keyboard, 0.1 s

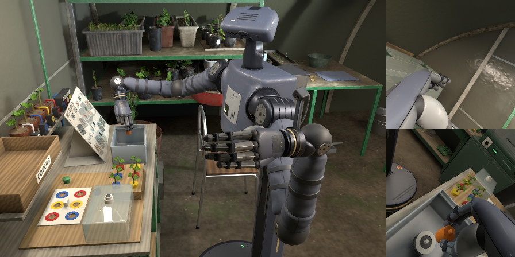R -316 675 1421, 0 100 0, 38 0 -93, 20, tips 15 29 124, 24 64 126, 6 64 126, -10 42 56, -22 42 51. L 48 298 577, -96 13 23, 27 36 89, 96, tips 15 12 123, 21 -106 124, 4 -106 125, -13 -107 122, -28 -104 102. Base. Camera 828, 0 43 90, 100 0 0

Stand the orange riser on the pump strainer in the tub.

R> f15 x15
